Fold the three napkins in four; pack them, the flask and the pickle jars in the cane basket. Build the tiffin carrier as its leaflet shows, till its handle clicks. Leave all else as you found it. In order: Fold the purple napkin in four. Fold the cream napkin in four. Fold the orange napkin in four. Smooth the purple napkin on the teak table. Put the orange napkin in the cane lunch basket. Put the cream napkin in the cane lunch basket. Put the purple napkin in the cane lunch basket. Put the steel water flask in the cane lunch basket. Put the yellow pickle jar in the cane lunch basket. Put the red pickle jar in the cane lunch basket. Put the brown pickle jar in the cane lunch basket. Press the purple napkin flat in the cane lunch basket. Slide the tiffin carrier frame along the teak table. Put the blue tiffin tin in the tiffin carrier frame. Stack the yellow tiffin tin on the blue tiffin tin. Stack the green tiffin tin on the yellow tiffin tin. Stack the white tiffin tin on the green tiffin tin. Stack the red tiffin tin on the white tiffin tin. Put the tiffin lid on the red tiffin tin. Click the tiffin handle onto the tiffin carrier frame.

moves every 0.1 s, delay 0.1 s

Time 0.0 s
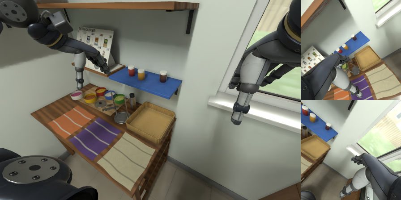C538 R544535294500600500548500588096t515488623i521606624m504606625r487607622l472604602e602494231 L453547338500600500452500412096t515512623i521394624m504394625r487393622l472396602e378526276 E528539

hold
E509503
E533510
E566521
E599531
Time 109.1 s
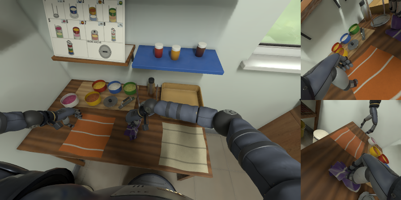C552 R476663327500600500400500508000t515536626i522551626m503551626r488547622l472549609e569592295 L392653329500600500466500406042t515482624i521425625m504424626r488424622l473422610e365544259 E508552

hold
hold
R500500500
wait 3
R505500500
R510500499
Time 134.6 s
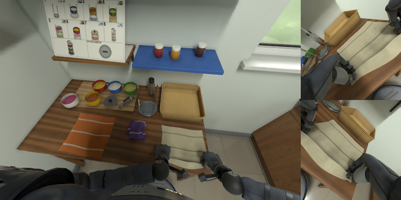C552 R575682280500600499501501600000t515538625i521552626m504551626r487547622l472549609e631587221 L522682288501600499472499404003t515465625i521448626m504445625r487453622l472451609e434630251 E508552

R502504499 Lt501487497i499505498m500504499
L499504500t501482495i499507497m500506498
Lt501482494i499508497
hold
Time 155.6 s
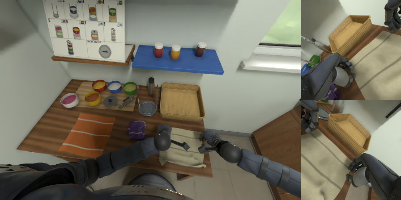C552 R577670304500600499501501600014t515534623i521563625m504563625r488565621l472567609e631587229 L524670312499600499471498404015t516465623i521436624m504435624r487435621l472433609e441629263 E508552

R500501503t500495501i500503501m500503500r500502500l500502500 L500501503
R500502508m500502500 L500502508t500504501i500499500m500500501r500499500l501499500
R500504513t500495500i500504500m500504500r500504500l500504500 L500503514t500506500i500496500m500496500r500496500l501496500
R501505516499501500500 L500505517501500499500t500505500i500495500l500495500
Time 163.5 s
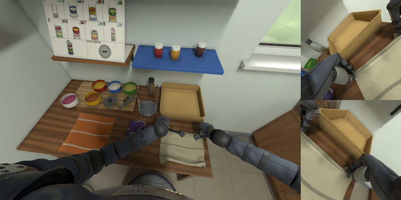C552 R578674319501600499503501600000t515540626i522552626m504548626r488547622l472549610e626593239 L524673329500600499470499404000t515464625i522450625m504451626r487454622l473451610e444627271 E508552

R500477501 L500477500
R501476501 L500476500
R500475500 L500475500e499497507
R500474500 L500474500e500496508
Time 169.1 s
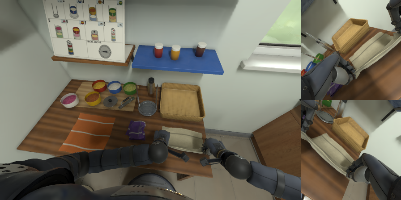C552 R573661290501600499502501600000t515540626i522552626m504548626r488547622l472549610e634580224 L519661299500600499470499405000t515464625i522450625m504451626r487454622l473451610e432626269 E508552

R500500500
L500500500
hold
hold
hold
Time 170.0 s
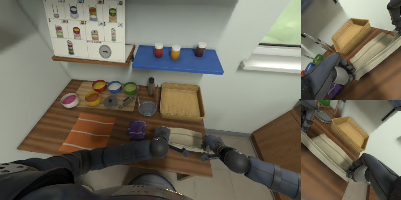C552 R574662297501600498503502600000t515540626i522552626m504548626r488547622l472549610e633581228 L521662307499600499470499404000t515464625i522450625m504451626r487454622l473451610e434625272 E508552

R505504524500501501500 L506504525
R505505521 L505505524
R505506520 L505506523
R505507520 L505507522500501499500
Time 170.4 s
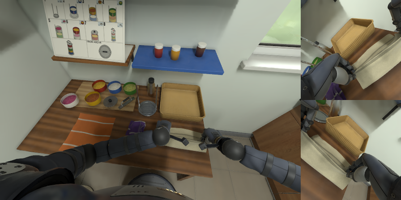C552 R577664307500600498503502600000t515540626i522552626m504548626r488547622l472549610e632584232 L523664318499600499470499405000t515464625i522450625m504451626r487454622l473451610e437624277 E508552

R504509518500501500500 L504508520e504496511
R504509517 L503509518
R503510514 L503510515
R503510512 L503510513500501500500
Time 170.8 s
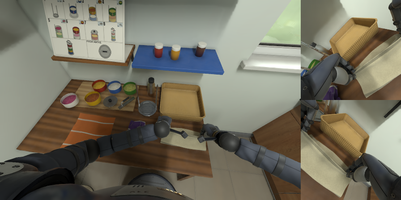C552 R578668314500600498504502600000t515540626i522552626m504548626r488547622l472549610e629588236 L525668326500600499469499405000t515464625i522450625m504451626r487454622l473451610e439622280 E508552

R502511509 L503511510
R502512507500501500500 L502512508
R501512505 L501512506
R500512503 L500511503
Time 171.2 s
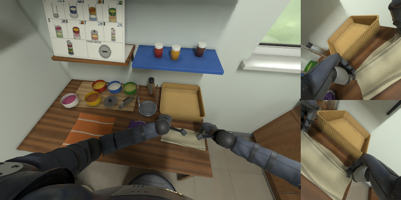C552 R579673317499600498505502600000t515540626i522552626m504548626r488547622l472549610e627591238 L526673330500600499468499405000t515464625i522450625m504451626r487454622l473451610e441622281 E508552

R500510499 L499510499500501500500
R499508496 L499509496
R499508495 L499508495
R499509495 L499509495
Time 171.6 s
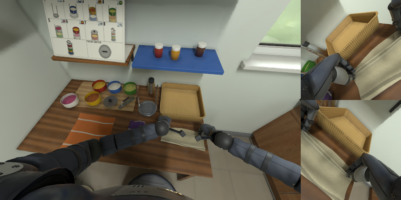C552 R579677316499600498505502600000t515540626i522552626m504548626r488547622l472549610e626593238 L526677329500600499467499406000t515464625i522450625m504451626r487454622l473451610e441622280 E508552

R499509495e498502500 L499509495
R499507496e499501500 L499507496
R500504498e499501500 L500504498
Re500501500
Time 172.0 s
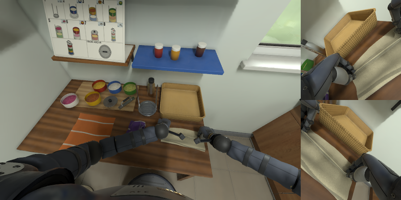C552 R579680315500600498505502600000t515540626i522552626m504548626r488547622l472549610e625594237 L526680327500600499467499406000t515464625i522450625m504451626r487454622l473451610e441623278 E508552

hold
hold
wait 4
R500501500 L499501500
hold
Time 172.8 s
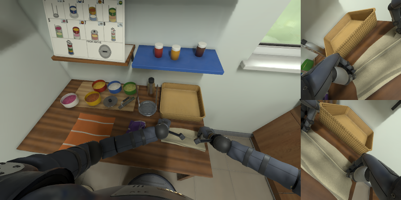C552 R579680315500600498505502600000t515540626i522552626m504548626r488547622l472549610e626594237 L526680327500600499467499406000t515464625i522450625m504451626r487454622l473451610e441623278 E508552

R500502500 L500501500
L500501500
R500501500 L500501500
Rt502517494i499491497m500495498r500501500 Lt501483494i498509496m501504497r500499500
R499499500t501510496i499496498m500500499r499504500l500504500 L500499500t500489496i499503498m500500498r500495500l499496500
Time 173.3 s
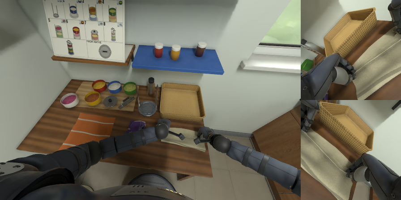C552 R579681315500600498505502600000t515540626i522552626m504548626r488547622l472549610e625595237 L526681327500600499467499406000t515464625i522450625m504451626r487454622l473451610e441623278 E508552

R499498500t500500498i499502499m500506499r500509500l500507500 L500498500t500496499i499496500m500495499r500491500l499492500
R500498500t500497499i500507501m501509500r500510500l500508500 Lt500499499i499493500m500493500r500490500
Rt501497499i500509500m500509500 Li499494500m500494500l500494500
Ri501511499m500505500l500505500 Li500495500l500496500
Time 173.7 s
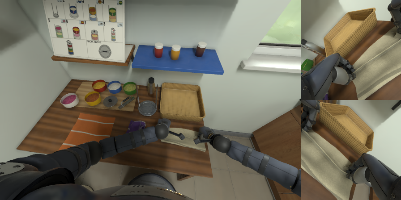C552 R579680315500600498505502600000t514538624i521553626m504555625r488556622l472556609e625594237 L526680327500600499467499406002t515462624i521446625m504445625r487444621l472444610e441623278 E508552

Ri500504499m500501500r500501500 Li500498500m500499500
Ri500500499
Rt500498500i500499500m500502500r500502500l500503500 L500501500t500503500i500498500m500498500r500497500l500497500
R500501500 L500502500
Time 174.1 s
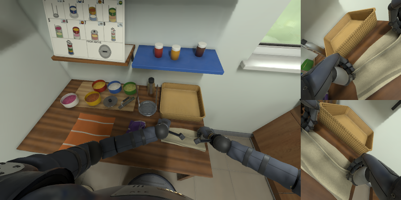C552 R579680315500600498505502600007t515536624i521559626m504557625r488558622l472560609e625594237 L526680327500600499467499406005t515463624i521442625m504443625r487442622l472441610e441623278 E508552

R500501501t500495500i500504500m500505500r500505500l501505500 Lt500505500i500496500m500495500r500495500l501495500
R500501501 L500501500
R500501500 L500501500
R499502500t500499500i500501500 L500502500
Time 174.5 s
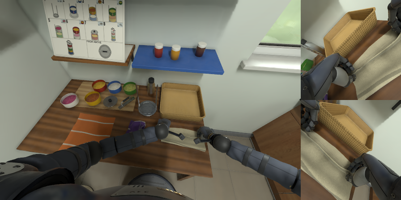C552 R579681315500600498505502600015t515532624i521562625m504562625r488562622l473565610e625595237 L526681327500600499467499406014t515468624i521439625m504438625r487437622l473436610e441623278 E508552

Rt500497500i500503500m500503500r500503500l500502500 Lt500503500i500497500m500497500r500497500l500497500
R500500500 L500501500
Ri500502500m500502500 L500501501m500498500
R500500500
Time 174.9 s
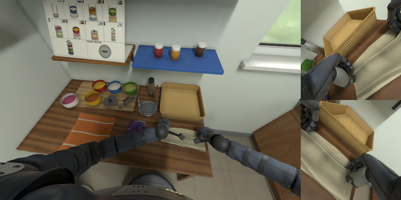C552 R579681315500600498505502600021t515529624i521565625m504565625r488565622l473567610e625595238 L526682327500600499467499406020t515470624i521436625m504436625r487435622l473433610e441623278 E508552

Rt500497500i500503500m500503500r500503500l500503500 Lt500503500i500496500m500496500r500497500l500497500
R500501501 Li500495500
Rm500502500r500502500 Li500495501m500496501r500498500
L500501500
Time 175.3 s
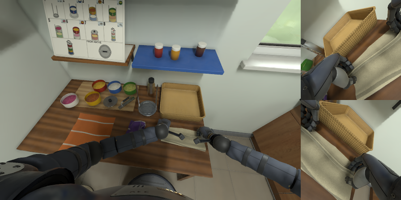C552 R579682315500600498505502600026t515526624i521567625m504567625r488568622l473569610e625595238 L526682328500600499467499406026t515473624i521432625m504432625r487432622l473430610e442623278 E508552

Rt500497500i500503500m500504500r500503500l500503500 Lt500503501i500495501m500495501r500498500l500497500
R500501500 Li500494500
Rm500503500r500502500 L500501501t500503500m500495500r500498500
hold
R500501501t500497500i500504500m500503500r500503500l500503500 Lt500503500i501495500m500495500r500497500l500497500
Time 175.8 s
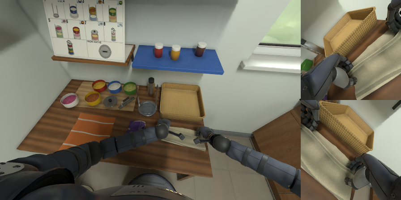C552 R579682315500600498505502600031t515524624i521569625m504570625r488571622l473572610e625595238 L526682328500600499467499406033t515476624i521428625m504428625r487430622l473427610e442623278 E508552

Ri500505500m500504500
R500500501m500504501r500502500
Ri500504500m500503501
Rt500497500i500505500m500505501r500503500l500503500 Lt500504500i500497500m501496500r500497500l500497500
